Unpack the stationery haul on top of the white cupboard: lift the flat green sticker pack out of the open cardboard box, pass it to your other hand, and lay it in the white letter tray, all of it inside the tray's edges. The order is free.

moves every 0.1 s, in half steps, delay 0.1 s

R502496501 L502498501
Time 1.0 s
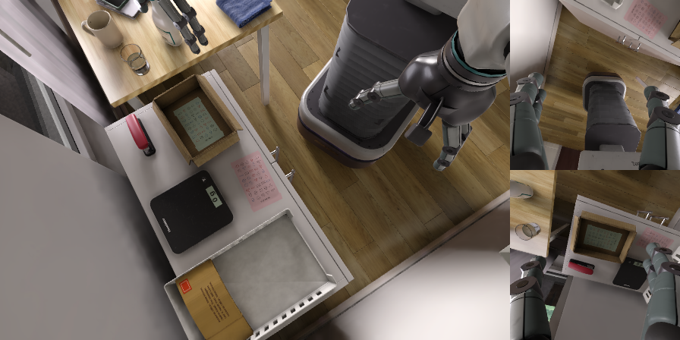C574 R452606353500600500580500440126t500425646i512574647m488574647e459562446 L548598294500600500420500560126t500575645i512426647m488426647e641555287

R501502498500502500500t500506500i500494500m500494500
R500510494500504500500t500512500i500489500m500489500
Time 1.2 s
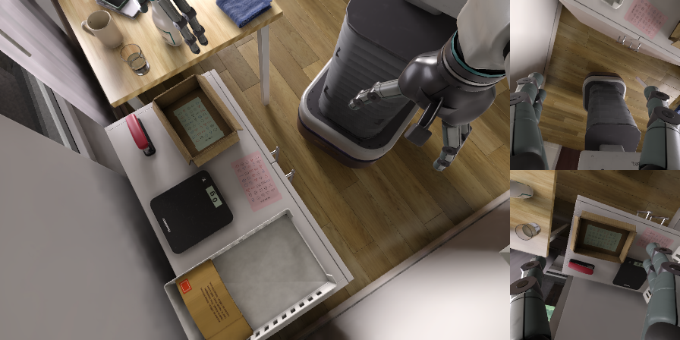C574 R452606353500600500580500440126t500425646i512574647m488574647e459562446 L548598294500600500420500560126t500575645i512426647m488426647e641555287

R496526489500510500500i500489500m500489500 L504496501
R490542484500516500500t500510499i500490499m500490499
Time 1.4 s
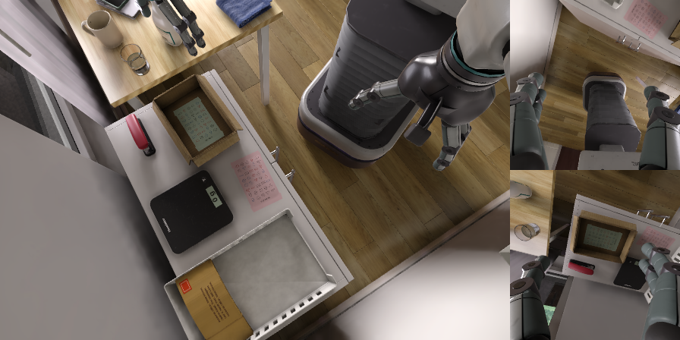C574 R452608352500600500579500438115t500433646i512565647m488565647e459563446 L548598294500600500420500560126t500575645i512426647m488426647e641555287

R485564477498522499500t500507500i500489500m500489500
R483582473498524499500t500506500i500489500m500489500
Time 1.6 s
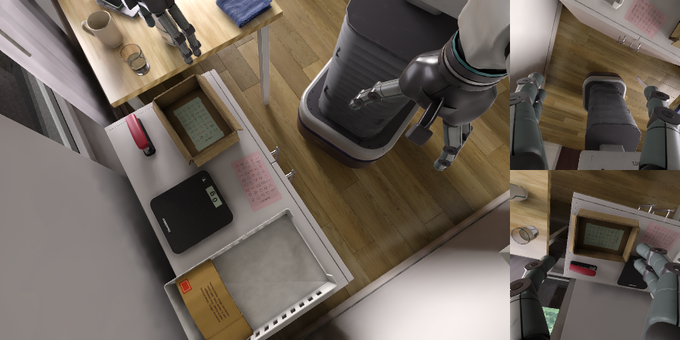C574 R450614350500600500574500433104t500439646i512560647m488560647e458564444 L549598294500600500420500560126t500575645i512426647m488426647e641555287

R485596474499524502500t500505500i500488500m500488500
R490602478499520502500t500506500i500489500m500489500e493524471
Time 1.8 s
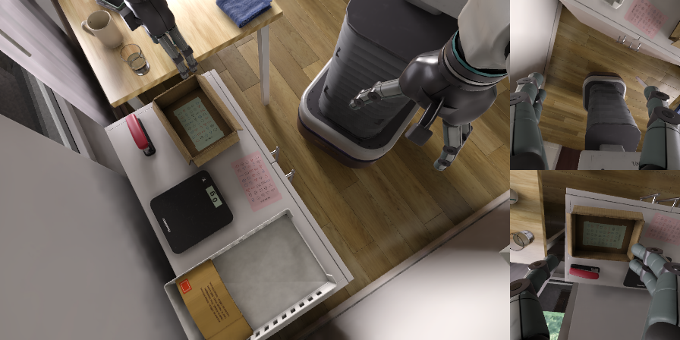C574 R448624347501600500568499426094t500442646i512553647m488553647e457566442 L549598294500600500420500560126t500575645i512426647m488426647e641555287

R494600485497514500500t500507500i500496500m500496500e492524475
R495602491498510499500t500508500i500496500m500496500
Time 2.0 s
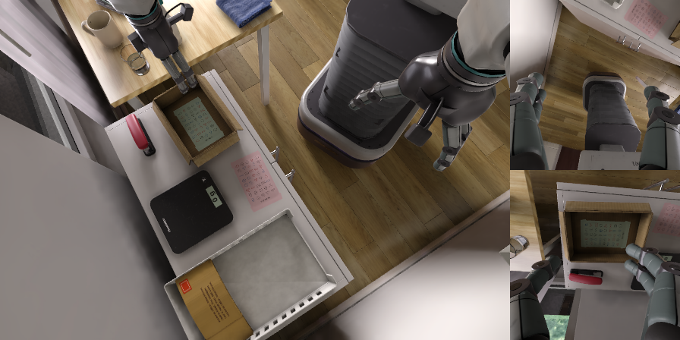C574 R447637344501600499562499421082t500447646i512546647m488546647e456570439 L549598294500600500420500560126t500575645i512426647m488426647e641555287

R496592492500508500500i500500499m500500499
R496576492499508502500t500506500i500491499m500491499
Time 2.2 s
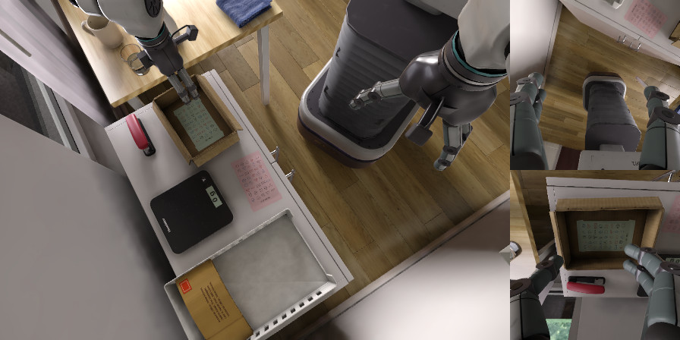C574 R446646344501600499560499420078t500450646i512546647m488546647e456572438 L549598294500600500420500560126t500575645i512426647m488426647e641555287

R498552496t500499500i500499500m500499500
R500532500t500500499i500499501m500499501
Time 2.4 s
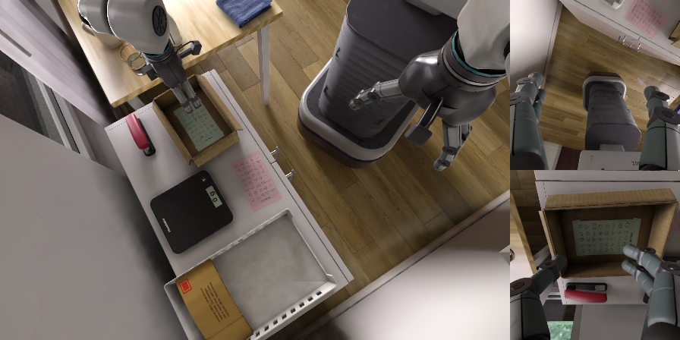C574 R445655343501600499558499418071t500453646i512541646m488541646e455576435 L549598294500600500420500560126t500575645i512426647m488426647e641555287

R500514500500502500500t500502500i500503501m500503501
hold
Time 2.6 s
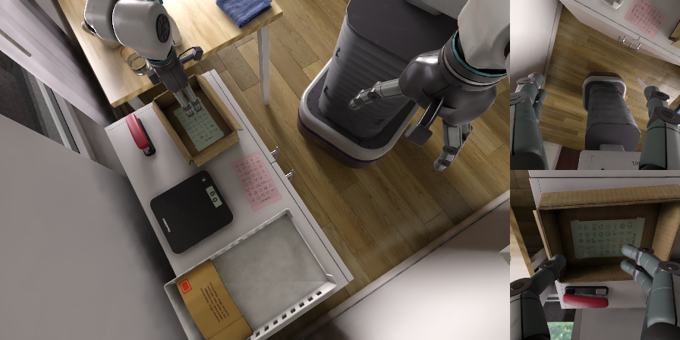C574 R445656342500600499558499418074t500452645i512543647m488543647e455576435 L549598294500600500420500560126t500575645i512426647m488426647e641555287

R503498500i500501500m500501500
Rt500501500
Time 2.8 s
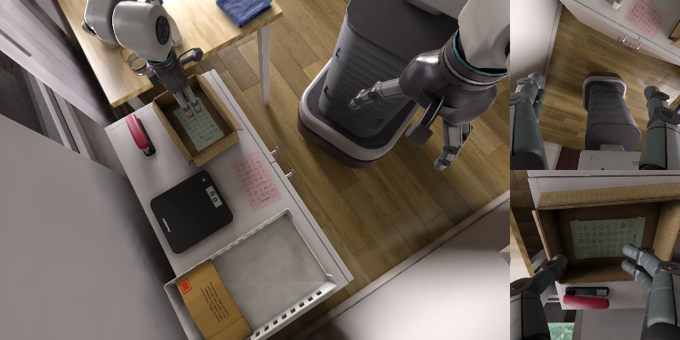C574 R445657342501600499557499418072t500454646i512544647m488544647e455577435 L549598294500600500420500560126t500575645i512426647m488426647e641555287

hold
L502498501
R503496503
R503494503
R503494503
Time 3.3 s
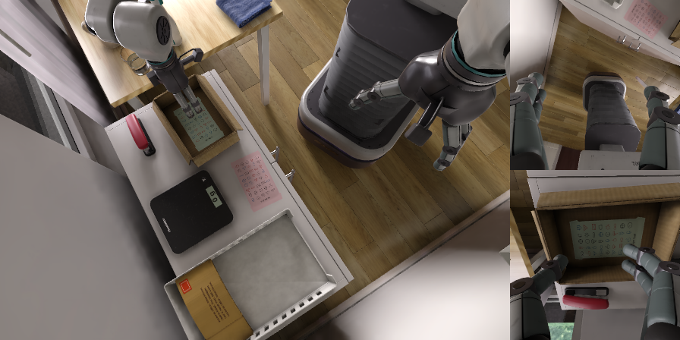C574 R445657342501600499557499418072t500455646i512544647m488544647e455577435 L548598294500600500420500560126t500575645i512426647m488426647e641555287

R503494503
hold
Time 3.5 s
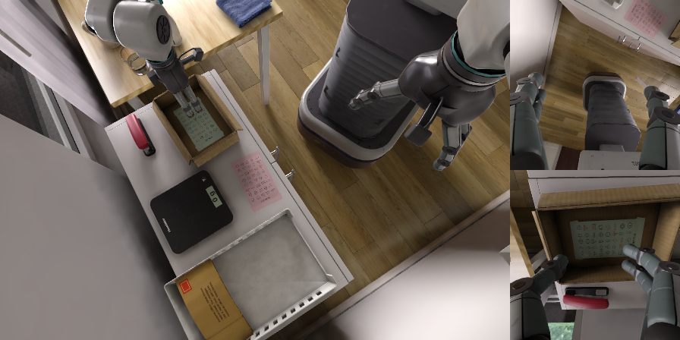C574 R446657342501600499557499418072t500455646i512544647m488544647e455576435 L548598294500600500420500560126t500575645i512426647m488426647e641555287

hold
R503512500t500502500i500498500m500498500
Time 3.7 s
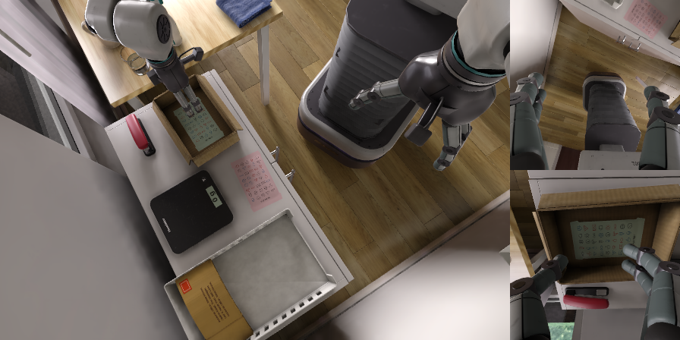C574 R446656343501600499557499418072t500455646i512544647m488544647e455576435 L548598294500600500420500560126t500575645i512426647m488426647e641555287

R501532498t500508500i500493500m500493500
R498558499498500499500t500512500i500489500m500489500
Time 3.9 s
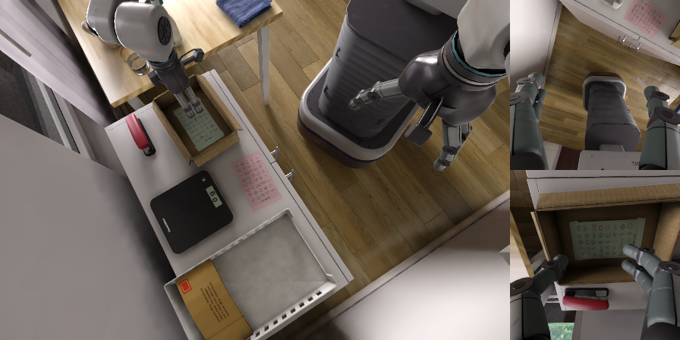C574 R446660342501600499557499418068t500457646i512542647m488542647e455578434 L549598294500600500420500560126t500575645i512426647m488426647e641555287

R497574497t500511500i500489500m500489500e498528477
R498566499t500508499i500493499m500493499e499524476
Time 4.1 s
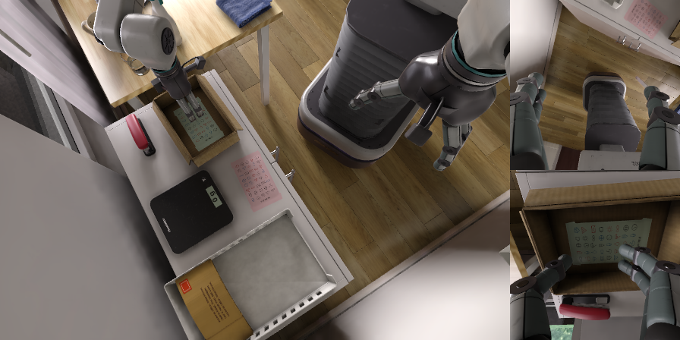C574 R445666342501600499557498418057t500463646i512537647m488537647e454579434 L549598294500600500420500560126t500575645i512426647m488426647e641555287

R501544498499500502500t500501500i500498500m500498500e501514477
R503518500t500505499i500496499m500496499e500510487
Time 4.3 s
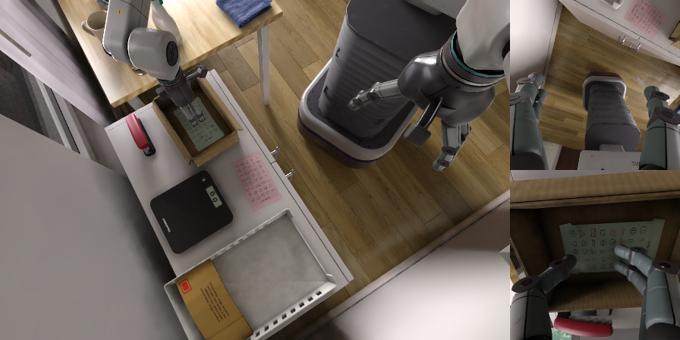C574 R445672342501600499557498418048t500468645i512533647m488533647e454582432 L548598294500600500420500560126t500575645i512426647m488426647e641555287

R503504503t500514497i500489498m500489498
Rt500504500i500497500m500497500
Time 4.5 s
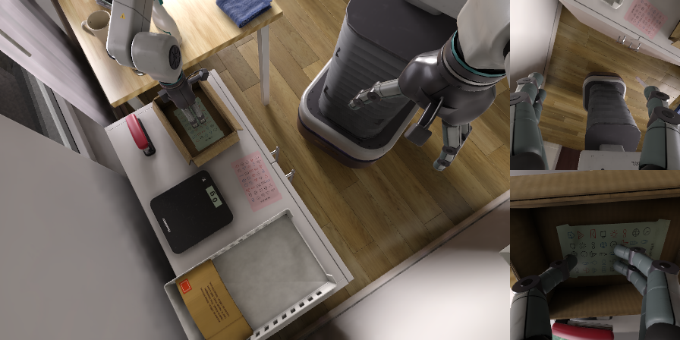C574 R445674342501600498557498418045t500469645i512531646m488531646e454582431 L549598294500600500420500560126t500575645i512426647m488426647e641555287

Rt500496501i500501501m500501501
Ri500505501m500505501
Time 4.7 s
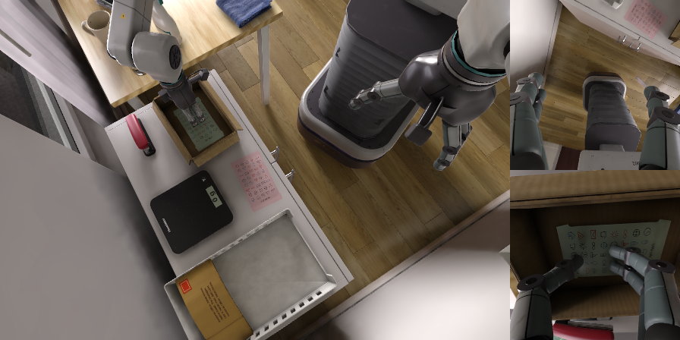C574 R445674342501600498557498418034t500475644i512527646m488527646e454583431 L549598294500600500420500560126t500575645i512426647m488426647e641555287

R502498501
R502502501
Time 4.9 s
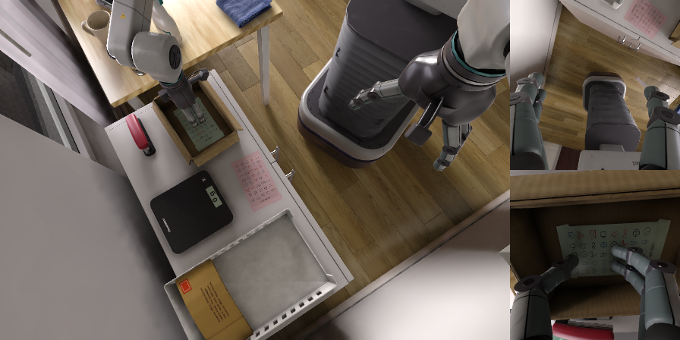C574 R445674342501600498557498418044t500469646i512530647m488530647e454582431 L549598294500600500420500560126t500575645i512426647m488426647e641555287

R502508501
R503510500
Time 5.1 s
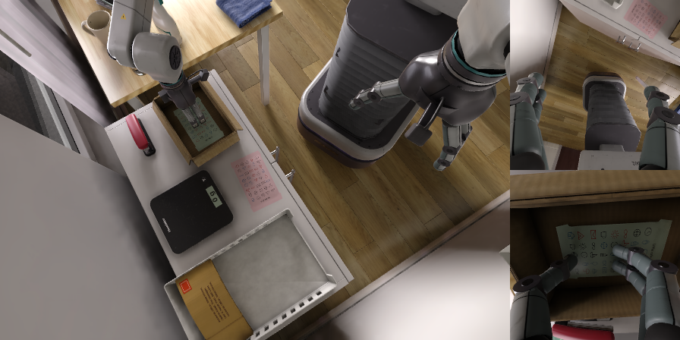C574 R445675342501600498557498418046t500468646i512531647m488531647e454583431 L549598294500600500420500560126t500575645i512426647m488426647e641555287

R503510500
R502508501
